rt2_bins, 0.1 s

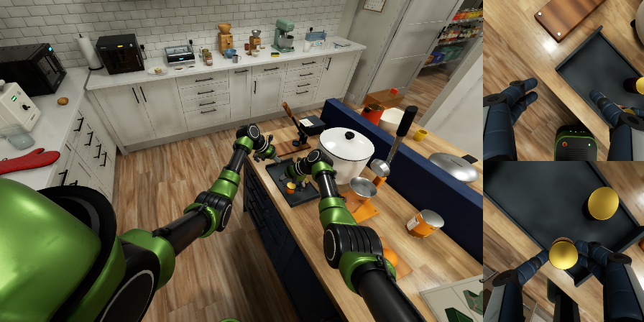R 732 65 970, 16 2 -99, 14 -99 0, 36, tips 0 -28 145, 12 25 147, -12 25 147. L 785 208 1027, 40 -1 -91, -3 -100 0, 79, tips 0 49 145, 12 -47 147, -12 -47 147. Base. Head 25 45. Camera 111 36 1717, 64 30 -71, 42 -91 0

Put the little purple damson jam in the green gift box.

0 127 127 141 128 125 127 212 128 128 128 128 128 128 128 128 128 128 119 128 128 128 128 94 128 128 128 128 128 128 128 128 128 128 128 128 128 128
